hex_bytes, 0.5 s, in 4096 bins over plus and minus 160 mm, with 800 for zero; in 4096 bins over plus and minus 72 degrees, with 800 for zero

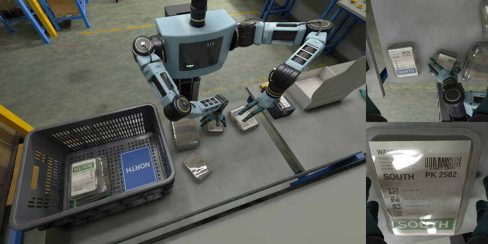R 212 941 587, 0 100 0, -100 0 0, 112, tips 19 -76 125, 19 76 125, -19 76 125, -19 -76 125. L 352 622 445, 0 100 1, -95 0 -30, 112, tips 18 88 117, 19 -89 117, -19 -88 118, -19 89 117. Base. Camera 966, 1 84 54, 100 -2 0

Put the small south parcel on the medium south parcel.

80080080080080080005B8008B184C80075C84880074C8488008B4848800800800800800800000800800800800800800800800800800800800800800800
